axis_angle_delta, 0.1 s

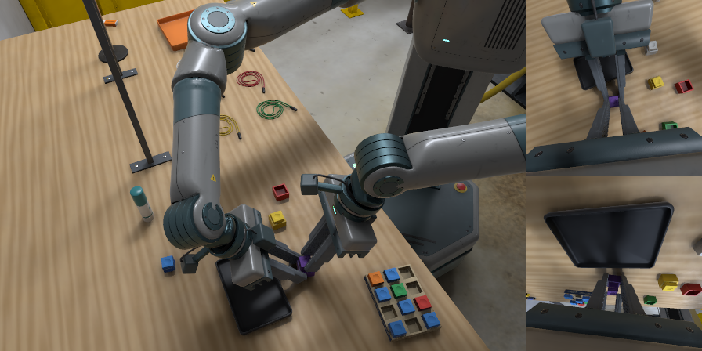R 677 -267 18, -27 54 -80, -89 -45 -1, 28. L 665 -243 47, 16 -30 -94, -89 -45 0, 21. Camera 1004 -203 718, -58 -21 -78, -30 95 -3

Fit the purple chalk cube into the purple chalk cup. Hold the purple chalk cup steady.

right position: 0.0 0.0 0.0; rotation: -0.72 -0.24 -0.65 0.1; gripper: 0.0
left position: 0.0 0.0 -0.8; gripper: 0.0
